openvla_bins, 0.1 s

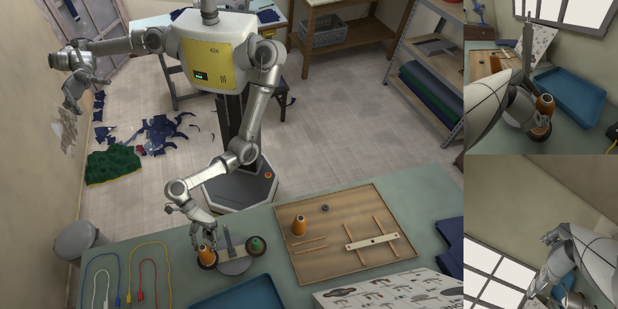R -423 -186 826, 81 36 -47, -56 71 -42, 104, tips 9 -10 133, 25 112 135, 7 113 135, -11 113 131. L -95 333 981, -1 99 16, -99 -3 15, 25, tips 14 -20 134, 16 -74 135, 7 -48 68, -11 -47 60. Base. Camera 1104, -9 -61 -79

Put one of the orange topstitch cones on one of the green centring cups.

128 128 128 128 128 128 255 128 128 128 128 128 128 128 128 128 128 128 128 128 130 131 129 126 129 23 128 128 128 128 128 128 128 128 128 128 128 128 128 128 128
